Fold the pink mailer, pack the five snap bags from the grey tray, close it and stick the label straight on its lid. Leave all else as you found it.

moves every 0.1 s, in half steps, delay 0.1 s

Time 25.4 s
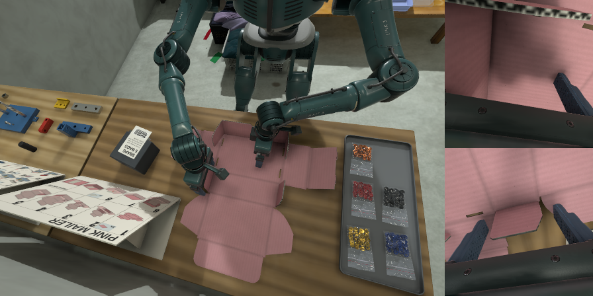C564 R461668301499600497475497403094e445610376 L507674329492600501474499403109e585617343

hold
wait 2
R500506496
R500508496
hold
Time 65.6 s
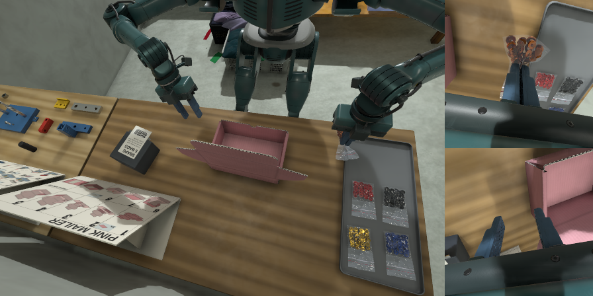C564 R454642346523593471593470478044e397604422 L556644318500600494596499472002e624599353

L368494516493500504500e407490449
L368492516492502502500e400490453
L370492517492502502500
L369490515490500503500
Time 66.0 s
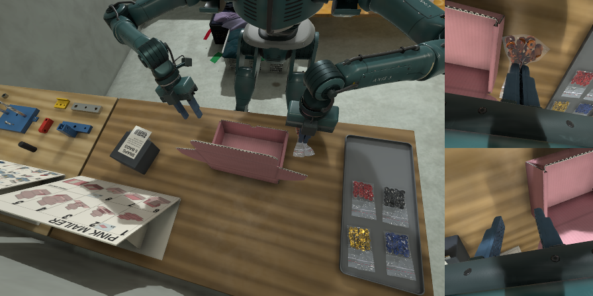C564 R454643346523593471593470478044e397604422 L531643321498599489596499472002e608598345

L370492517491500505500
L370494517490500503500
L374496515492500502500e382488498
L391506512492502502500
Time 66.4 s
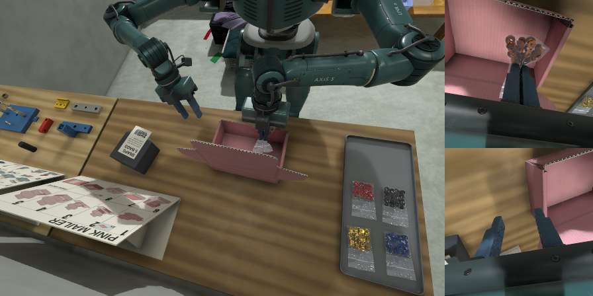C564 R454642346523593471593470478044e397604422 L501641325497599483596499472002e578596340

L410520509493502504500
L440544505
L463562501
L485576498498500501500
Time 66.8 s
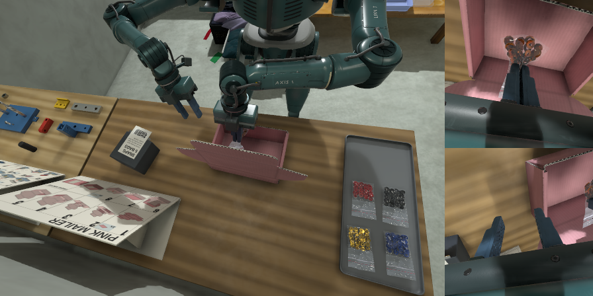C564 R454643346523593471593470478044e397604422 L487647326495598481596499472002e566598341

L495584496
L502588496e502540503
L502582496500502500540e500534504
L501546497500502500540
